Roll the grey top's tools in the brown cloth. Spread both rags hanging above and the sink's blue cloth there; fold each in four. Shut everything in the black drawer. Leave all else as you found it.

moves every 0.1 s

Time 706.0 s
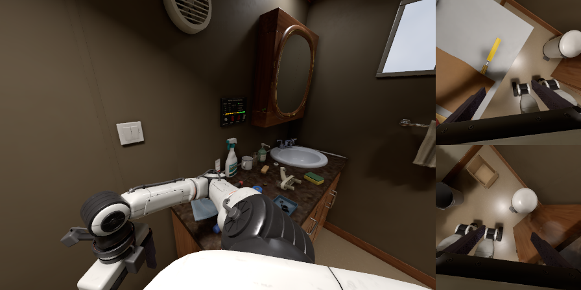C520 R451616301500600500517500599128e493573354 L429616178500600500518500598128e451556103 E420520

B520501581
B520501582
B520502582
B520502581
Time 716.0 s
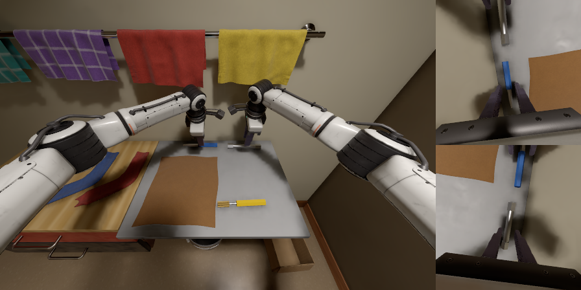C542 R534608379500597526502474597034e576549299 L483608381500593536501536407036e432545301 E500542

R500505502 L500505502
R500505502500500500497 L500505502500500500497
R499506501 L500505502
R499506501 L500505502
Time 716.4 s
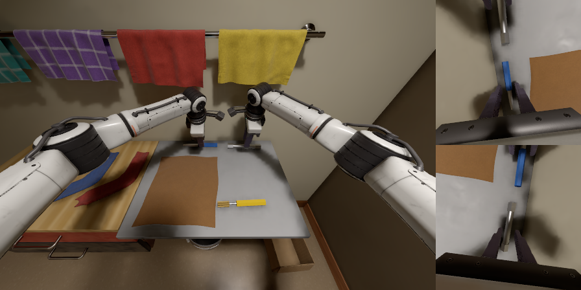C542 R534610380500597526502474597034e575550299 L483610382500593536501536407036e433546301 E500542

R500505502 L500505502
R500505502 L500505502
R499506501 L500505502
R499506501 L500505502
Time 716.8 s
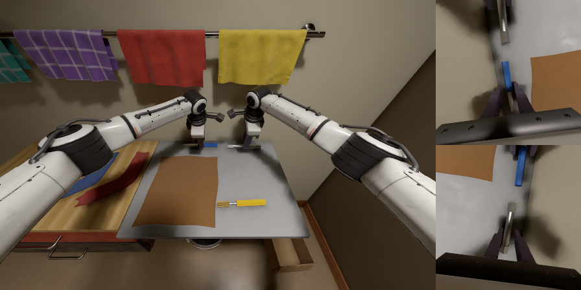C542 R534613380500597526502474597031e574551299 L483613383500593536501536407033e435547301 E500542

R499505501500501500500 L500505502
R500505502 L500505502
R500505502 L500504502
R500505501 L500504502
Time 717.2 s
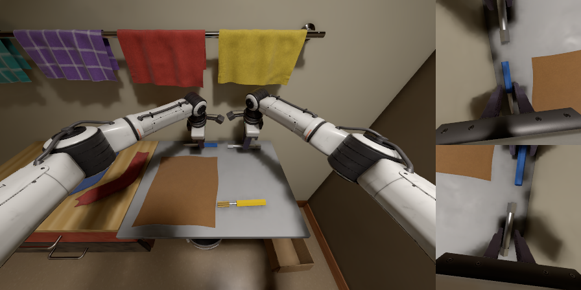C542 R534615381501597526503474597031e572551299 L483615383500593536501536407033e436548301 E500542

R499505501500500500497 L500505502500500500497
R500506501 L500505502
R500506502 L501505502
R499505502 L500505502
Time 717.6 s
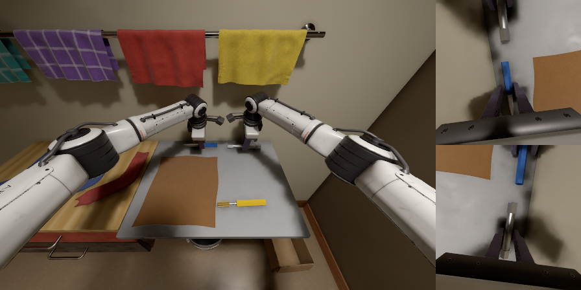C542 R534618382501597526503474597028e571552299 L483617384500593536501536407030e437549301 E500542

R499505501 L499505502
R500505501 L500505502
R500506501 L500505502
R499505501 L500504502
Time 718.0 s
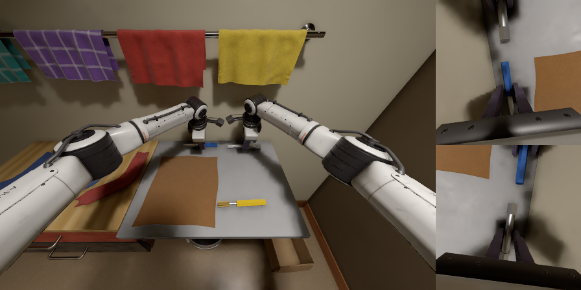C542 R533620382501597526503474597028e570553299 L482619385500594535501535407030e439550301 E500542

hold
hold
R499501501500500500495 L500501500501500500495
L500502500
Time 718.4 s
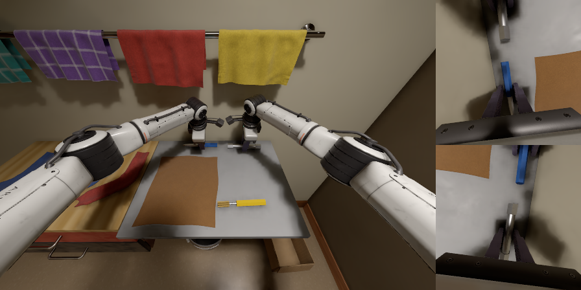C542 R533620382501597526503474597028e569553299 L483619385500593536501536407030e439550301 E500542

R499502501 L500502501
L500503501
hold
R500502501500500500495 L500503501500500500495
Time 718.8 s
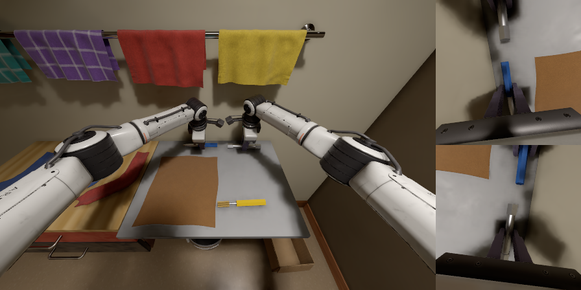C542 R533620382501597526503474597023e569553299 L483620386500593536501536407025e439550301 E500542

hold
R500502501500500500495 L500503500500500500495
hold
R500502500500500500495 L500503500500500500495
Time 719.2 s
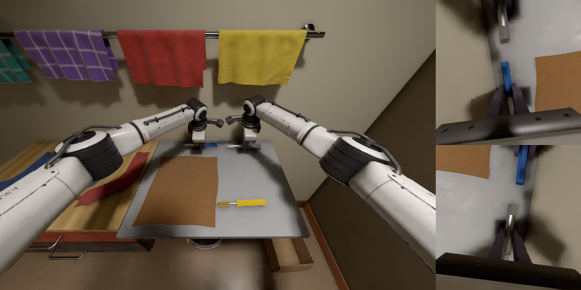C542 R533620383501597526503474597021e569553300 L483620386500593537501537407021e439550301 E500542

hold
hold
hold
R499497498 L500498498
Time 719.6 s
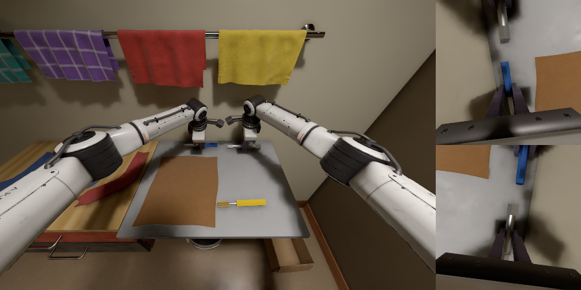C542 R533620382501597526503474597020e569553299 L483620386500593537501537407021e438550301 E500542

R499491496 L499492495499500500500
R498483494500501500500e509491501 L497485493
R496479491 L495481491
R491481490 L491483488
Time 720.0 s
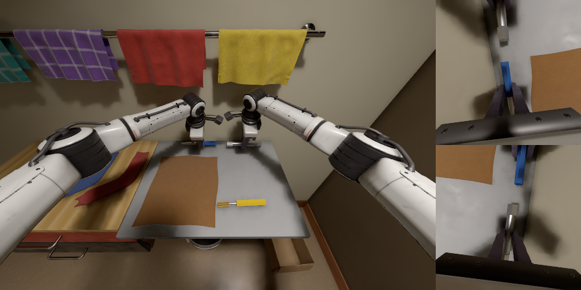C542 R531613379501597526503474596020e573551299 L481613382500593536501536407021e433548301 E500542

R486486488499499500500 L486486485
R481491486 L481490484501500500500e467495494
R478494485 L478494484e466495492
R477496485500499500500 L477496483501501500500
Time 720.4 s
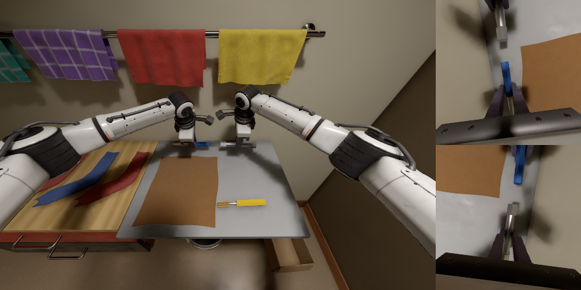C542 R523610373501597526502474597020e572550300 L472609375500592538501538408021e419546298 E500542

R476496486 L477496483502500500500
R476496485 L476496483
R476496485500499500500 L476496483501500500500
R476497485 L477496483502501500500
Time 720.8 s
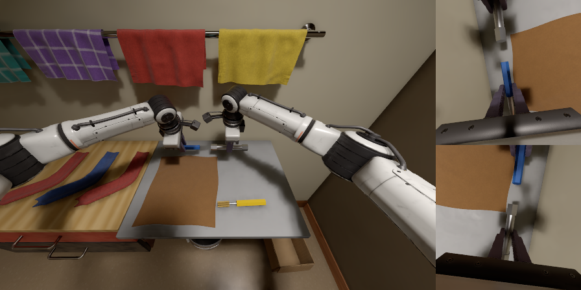C542 R512608367500597526501474597020e569550300 L462608367500591541500541409021e405546293 E500542

R476497485499499500500 L477496483502500500500
R476496485 L477495483501500500500
R476496486500499500500 L477495484501500500500
R477497485 L477496483502500500500
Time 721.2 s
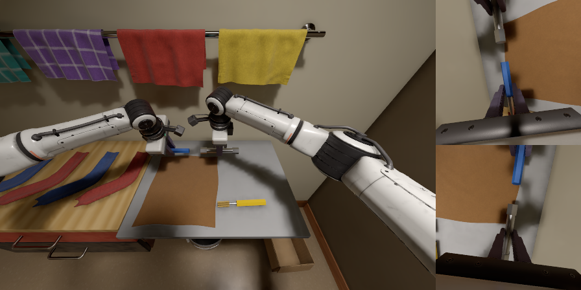C542 R501607360500597526500474597020e563550300 L452605360500590544500544410021e393546285 E500542

R476499485 L476497483
R477501486e487498500 L476499483
R477503485 L477500482
R476504485 L478500482
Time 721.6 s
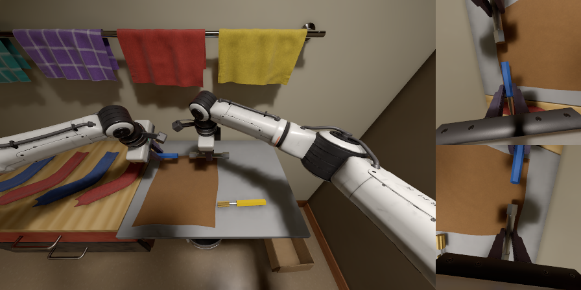C542 R491607353500597526500474597020e557550300 L441605352500589545500545411021e383545276 E500542

R476505485 L477499482
R477505486 L477499482e482493477
R477505486 L477500482
R477505485 L477500481
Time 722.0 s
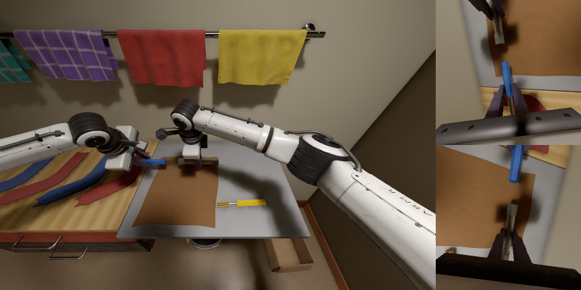C542 R481610347500597525500475597020e549552299 L431605344500589545500545411021e375543265 E500542

R477506485 L477500481
R478506487 L478500482
R480508488 L480500484
R485512491 L484500487
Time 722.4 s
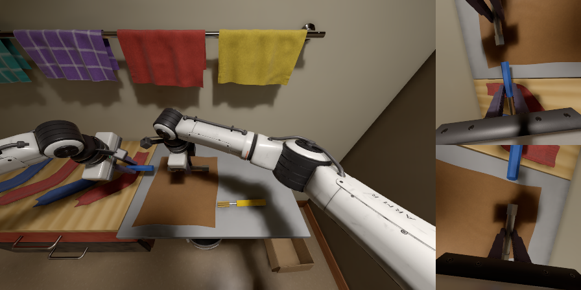C542 R471614341500597525500475597020e542553297 L422605336500589545500545411021e369542254 E500542

R490515495 L488500489
R495515498 L492500492
R497512499 L495500495
R499507500
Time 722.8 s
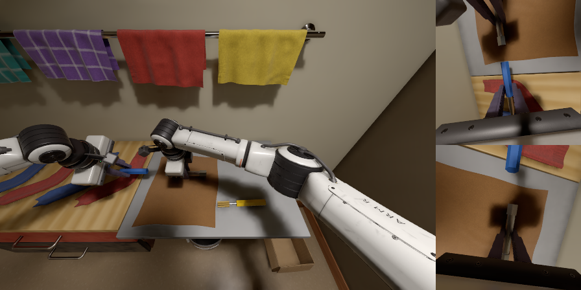C542 R469620340500597525500475597020e539556295 L418605333500589545500545411021e367541248 E500542

hold
R500500500
hold
hold
R500500500500500500511
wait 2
